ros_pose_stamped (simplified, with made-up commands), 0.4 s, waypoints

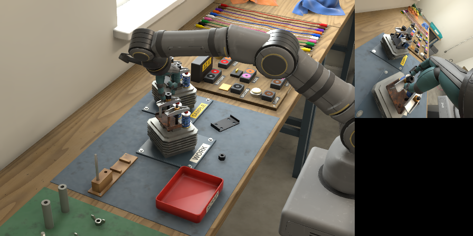R 561 -4 158, 0 0 -100, -23 -97 0, 15, tips 13 20 105, 13 59 106, 5 36 62. Base. Camera 9 1082 887, 36 -75 -55, -90 -44 2
pose: {position: {x: 0.5615, y: -0.0041, z: 0.1578}, orientation: {x: -0.993, y: 0.117, z: -0.001, w: 0.001}}
gripper: {position: 0.0149}
thumb: {thumb_x: 0.0129, thumb_y: 0.0202, thumb_z: 0.1045}
index: {index_x: 0.0129, index_y: 0.0589, index_z: 0.1057}
middle: {middle_x: 0.0053, middle_y: 0.0365, middle_z: 0.0618}
base: {forward: 0.0000, left: 0.0000, turn_left: 0.000}

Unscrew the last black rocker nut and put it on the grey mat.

pose: {position: {x: 0.5609, y: -0.0043, z: 0.1580}, orientation: {x: -0.993, y: 0.115, z: -0.002, w: 0.000}}
gripper: {position: 0.0099}
thumb: {thumb_x: 0.0129, thumb_y: 0.0252, thumb_z: 0.1045}
index: {index_x: 0.0129, index_y: 0.0529, index_z: 0.1057}
middle: {middle_x: 0.0053, middle_y: 0.0365, middle_z: 0.0613}
base: {forward: 0.0000, left: -0.0001, turn_left: 0.000}
